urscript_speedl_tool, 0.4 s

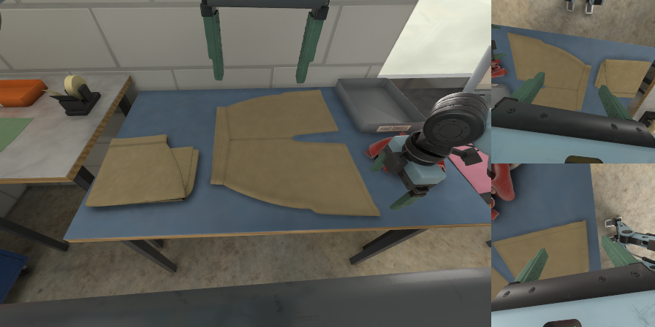R 350 424 263, 1 100 0, 3 0 -100, 100. L 19 132 264, 0 100 0, -100 0 6, 100. Base. Head -4 52. Camera 1330, 0 79 62, 100 0 0

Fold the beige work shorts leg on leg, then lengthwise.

speedl(in_tool([0.001, -0.001, 0.011, 0.00, 0.00, 0.00]), a=5) # right
rq_move(49) # right
speedl(in_tool([-0.036, 0.046, 0.121, 0.00, 0.00, 0.57]), a=5) # left
rq_move(49) # left
set_base([0.000, 0.000, 0.000])
set_head([0.00, 0.00])
